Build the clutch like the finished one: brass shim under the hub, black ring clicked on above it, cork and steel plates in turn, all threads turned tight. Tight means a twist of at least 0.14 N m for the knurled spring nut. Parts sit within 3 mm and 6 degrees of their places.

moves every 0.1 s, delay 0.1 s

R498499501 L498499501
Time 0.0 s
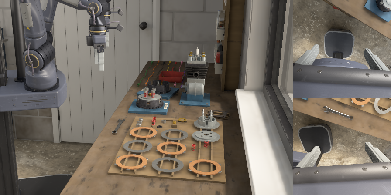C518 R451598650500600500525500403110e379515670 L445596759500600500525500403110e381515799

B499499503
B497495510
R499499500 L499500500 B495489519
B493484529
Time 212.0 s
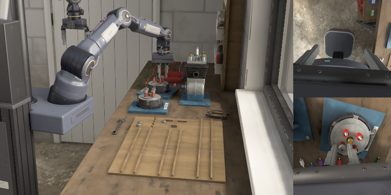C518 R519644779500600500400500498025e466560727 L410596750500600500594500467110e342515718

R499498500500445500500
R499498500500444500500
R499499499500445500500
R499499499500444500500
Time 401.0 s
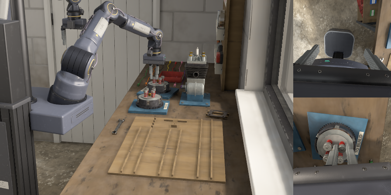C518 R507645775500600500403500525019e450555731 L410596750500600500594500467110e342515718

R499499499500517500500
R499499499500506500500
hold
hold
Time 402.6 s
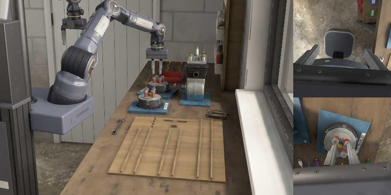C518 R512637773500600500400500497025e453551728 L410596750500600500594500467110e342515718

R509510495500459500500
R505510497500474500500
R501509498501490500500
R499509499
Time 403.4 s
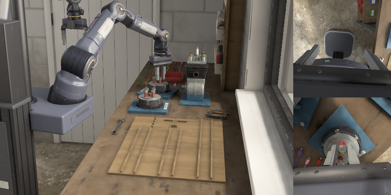C518 R515645771500600500413500450025e459553726 L410596750500600500594500467110e342515718

hold
R499499500500500499475
hold
hold
hold
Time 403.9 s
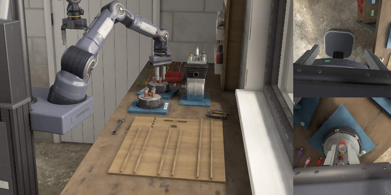C518 R515645771501600500413501450025e459553726 L410596750500600500594500467110e342515718

hold
hold
R499499499500512500500
R499499499500533500500
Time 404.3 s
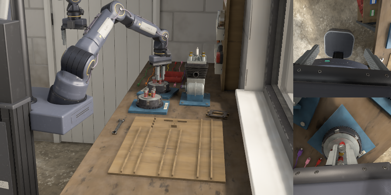C518 R515645771501600500412501452018e459553726 L410596750500600500594500467110e342515718

R499499499500548500500
R499499499500554500500
R499499499500548500500
R500499500500539500500
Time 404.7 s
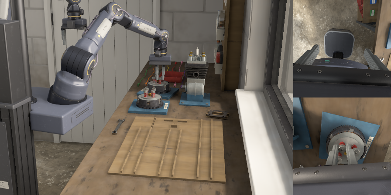C518 R515645771500600500402500518019e456555729 L410596750500600500594500467110e342515718

R500499500500532500500
R500499499500530499500
R499499499500523499500
hold
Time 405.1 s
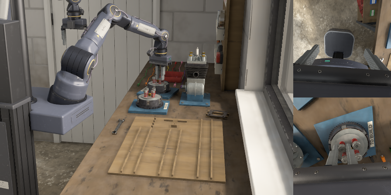C518 R515645771500600500420500560019e454557731 L410596750500600500594500467110e342515718

R499499499500503500500
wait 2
R500499499500500500510
R500499499500500500507
hold
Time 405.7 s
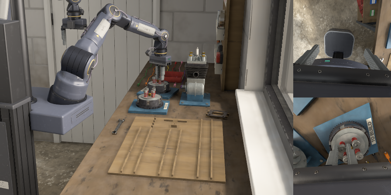C518 R515645771500600500423500564018e454557731 L410596750500600500594500467110e342515718

hold
hold
hold
R498494500
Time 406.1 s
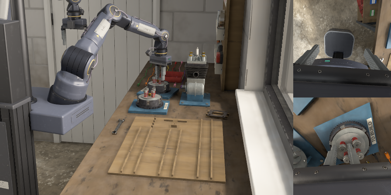C518 R516645771500600500423500564025e454557731 L410596750500600500594500467110e342515718

R498486499
R498481503501487500500e498495498
R495481510500465500500
R493486517500449500500
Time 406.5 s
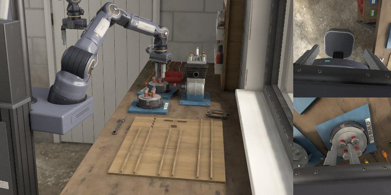C518 R515640772500600500419500559025e453556730 L410596750500600500594500467110e342515718

R492493519500444500500
R492502519500444500500
R493510517500447500500
R495513511500461500500
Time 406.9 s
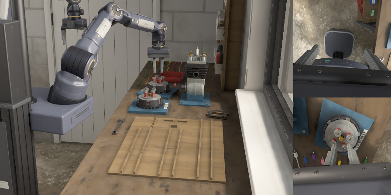C518 R512637780500600500401500484025e456556729 L410596750500600500594500467110e342515718

R497512505500480500500
R498510500
R499508499
R499506499501500500500
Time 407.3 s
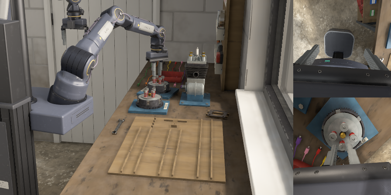C518 R511643783500600500413500451025e458559730 L410596750500600500594500467110e342515718

hold
hold
hold
R499499500500500500475
hold
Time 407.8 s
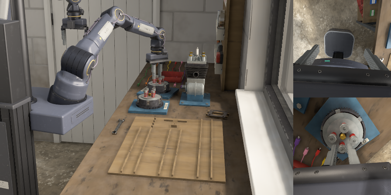C518 R511645783500600500413500450025e458560731 L410596750500600500594500467110e342515718

hold
hold
hold
hold
R499499499500510500500
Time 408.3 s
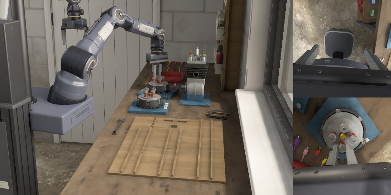C518 R511645783500600500413500450018e458560731 L410596750500600500594500467110e342515718

R499499499500528500500
R499499499500541500500
R499499499500545500500
R499499499500542499500
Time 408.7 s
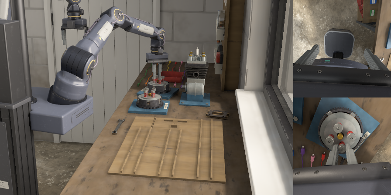C518 R511645783500600500402500482018e457561731 L410596750500600500594500467110e342515718

R499499499500535499500e493506506
R499499499500532500500
R499499499500530500500
R500499499500522500500
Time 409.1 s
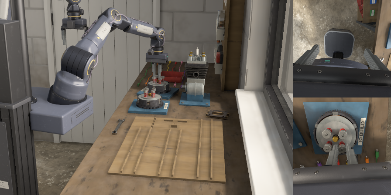C518 R511645783500600500407500536018e454562733 L410596750500600500594500467110e342515718

R500499499500511500500
hold
hold
R499499499500500500510
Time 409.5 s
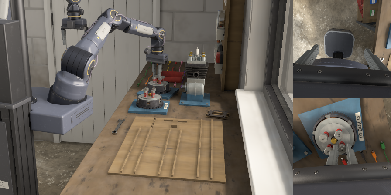C518 R511645783500600500416500553018e454563734 L410596750500600500594500467110e342515718

R499499499500500500507
hold
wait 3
R499498499
R499491499
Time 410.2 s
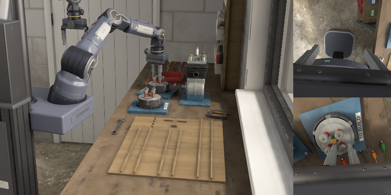C518 R511645783500600500416500554025e454563734 L410596750500600500594500467110e342515718

R500483499500497499500
R504481498500480499500
R508484495500461500500
R512491493500451500500
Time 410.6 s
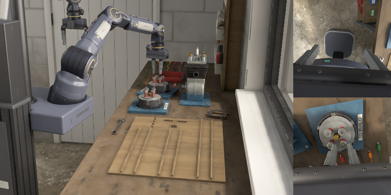C518 R512639782501600500407501536025e454560732 L410596750500600500594500467110e342515718

R513498492500450500500
R513505493500451500500
R510510495500456500500e512507498
R505511497500473500500e506508501
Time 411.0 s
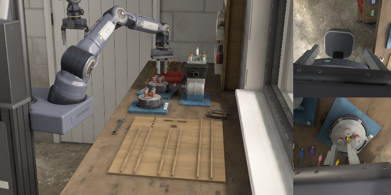C518 R518639779500600500406500465025e461559729 L410596750500600500594500467110e342515718

R500510498500490500500
R498509499
R499508499
R499504499
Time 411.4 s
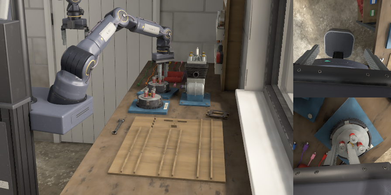C518 R519644779500600500413500450025e462561729 L410596750500600500594500467110e342515718

R499501499
hold
hold
R499499500500500500475
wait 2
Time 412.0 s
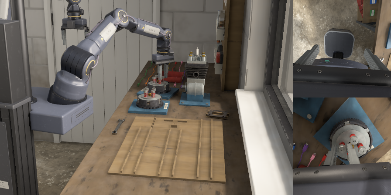C518 R519645779500600500413500450025e463562730 L410596750500600500594500467110e342515718

hold
hold
hold
hold
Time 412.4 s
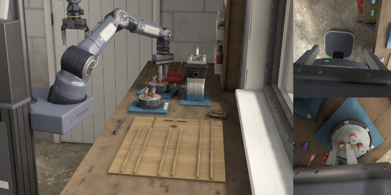C518 R519645779500600500413500450018e463562730 L410596750500600500594500467110e342515718

hold
R499499499500512500500
R499499499500532500500
R499499499500547500500
R499499499500553499500
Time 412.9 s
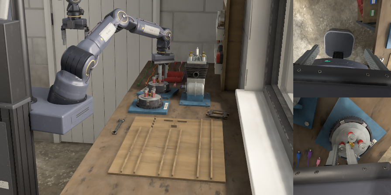C518 R519645779500600500402500479018e462562730 L410596750500600500594500467110e342515718

R499499499500547499500
R499499500500538500500
R499499499500532500500
R499499499500530500500
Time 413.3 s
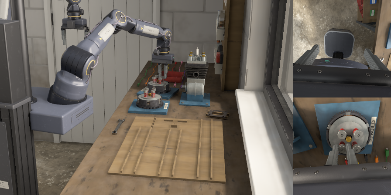C518 R519645779500600500408500540019e460564732 L410596750500600500594500467110e342515718

R499499499500523499500
R500499499500511499500
R499499499500503500500
hold
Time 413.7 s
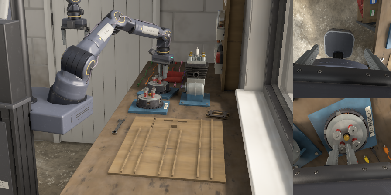C518 R519645779500600500421500562018e459564732 L410596750500600500594500467110e342515718

hold
R499499499501500500510
R499499499501500500507
hold
hold
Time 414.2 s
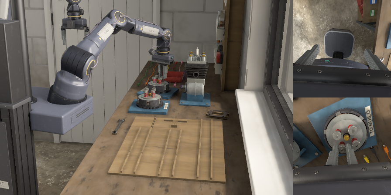C518 R519645779500600500422500562023e459564732 L410596750500600500594500467110e342515718

R499494500
R499486500
R495480498500488499500e495491499
R488480495500466499500e490483497
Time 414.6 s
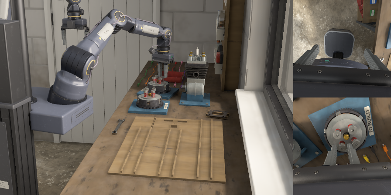C518 R519642779500600500422500562025e459563732 L410596750500600500594500467110e342515718

R482485493499450500500
R479493492499445500500
R479503492500446500500
R481510493500448500500
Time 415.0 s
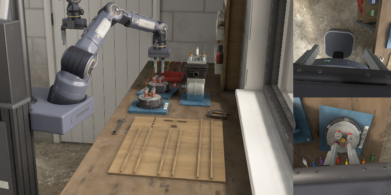C518 R513637777500600500400500504025e455554729 L410596750500600500594500467110e342515718

R487513495500460500500
R494512497500480500500
R499509499500495500500
R499509499
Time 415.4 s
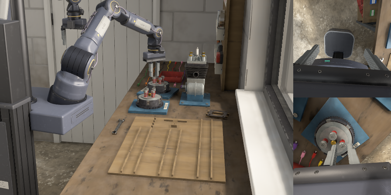C518 R507642775501600500413501451025e454550727 L410596750500600500594500467110e342515718

R499507499
hold
hold
hold
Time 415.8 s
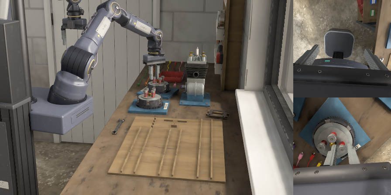C518 R507645775500600500413500450025e454552728 L410596750500600500594500467110e342515718

R499499500500500500475
hold
R499499499
hold
hold
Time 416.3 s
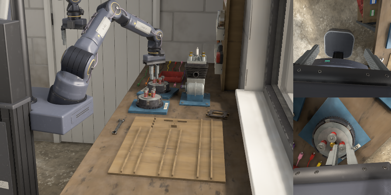C518 R507645775500600500413500450018e454552728 L410596750500600500594500467110e342515718

hold
R500499499500508500500
R500499499500521500500
R499499499500530500500
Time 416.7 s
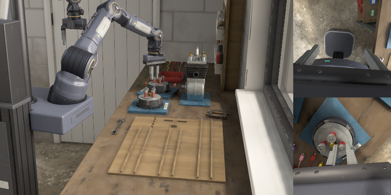C518 R507645775500600500409500458018e454552728 L410596750500600500594500467110e342515718

R499499499500533500500
R499499499500533500500
R499499499500532499500
R499499499500530499500
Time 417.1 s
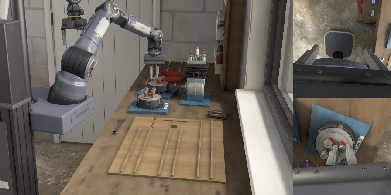C518 R507645775500600500400500503018e452553730 L410596750500600500594500467110e342515718

R499499500500529500500e493508507
R500499500500522500500
R500499500500511500500
hold
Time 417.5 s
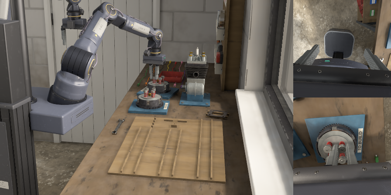C518 R507645775500600500408500538018e449556732 L410596750500600500594500467110e342515718

hold
R499499499500500499510
R499499499500500499507
hold
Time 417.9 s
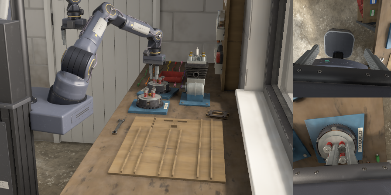C518 R507645775500600500408500539018e449556732 L410596750500600500594500467110e342515718

hold
hold
hold
R499497499
R499490499
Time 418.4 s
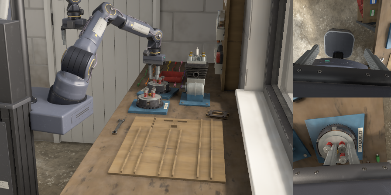C518 R507645775501600500408501539025e449556732 L410596750500600500594500467110e342515718

R500483499500497500500
R504481497500482500500
R509485495500466501500
R513491493500458500500
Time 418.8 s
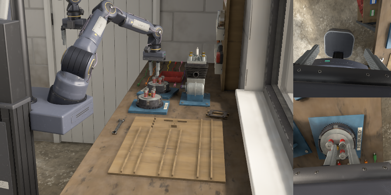C518 R508639775501600500404501530025e449553730 L410596750500600500594500467110e342515718

R514498492500458500500
R512505493500459500500
R510510494500463500500
R505511497500478500500
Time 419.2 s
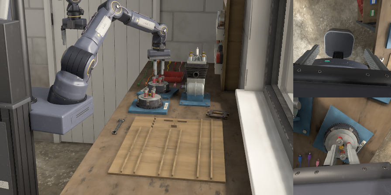C518 R514638772500600500405500469025e456551726 L410596750500600500594500467110e342515718

R501510498500492500500
R499509499
R498508499
R498505499
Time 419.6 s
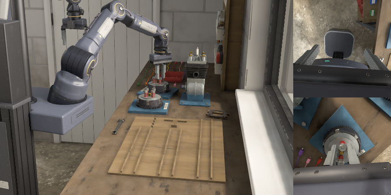C518 R516643771500600500413500451025e459553726 L410596750500600500594500467110e342515718

hold
hold
hold
R499499500500500500475
hold
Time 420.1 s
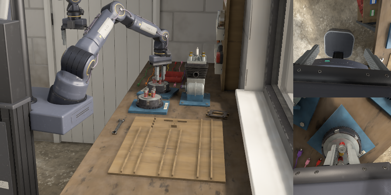C518 R515645771500600500413500451025e459553726 L410596750500600500594500467110e342515718

hold
hold
hold
hold
R499499499500512500500
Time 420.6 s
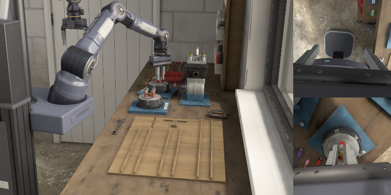C518 R515645771500600500413500451018e459554727 L410596750500600500594500467110e342515718

R499499499500534500500
R499499499500551500500
R499499500500557499500e488509510
R499499499500550499500
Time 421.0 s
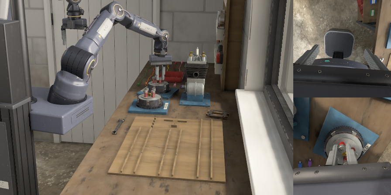C518 R515645771500600500400500491018e457555728 L410596750500600500594500467110e342515718

R500499499500540499500
R500499499500532500500
R500499499501530500500
R499499499501523500500
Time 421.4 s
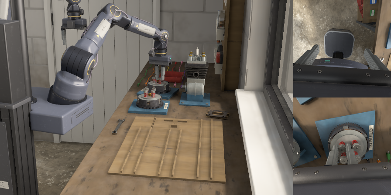C518 R515645771500600500414500550019e454557731 L410596750500600500594500467110e342515718

R499499499500511499500
hold
hold
R500499499500500500510
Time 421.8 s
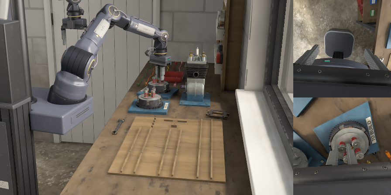C518 R515645771500600500425500567018e453558731 L410596750500600500594500467110e342515718

R500499499500500500507
hold
hold
R499497500
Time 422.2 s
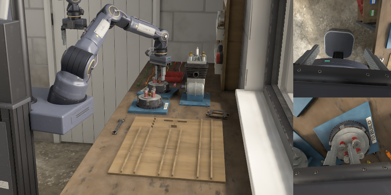C518 R515645771500600500426500567025e453558731 L410596750500600500594500467110e342515718

R498490500
R498482500500497500500
R497481504500482500500
R496483509500466500500
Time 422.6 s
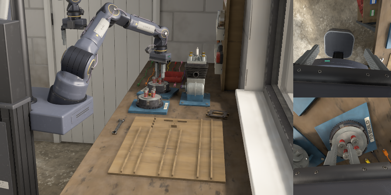C518 R515640771500600500423500563025e453556731 L410596750500600500594500467110e342515718

R495489513500458500500e503501499
R494495515500456500500
R493500516500457500500
R493502515500457500500
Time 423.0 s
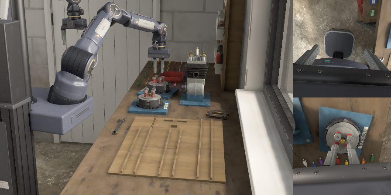C518 R513637778500600500400500508025e454555730 L410596750500600500594500467110e342515718

R494507512500458500500
R495511509500463500500
R497512505500477500500
R499511501500492500500
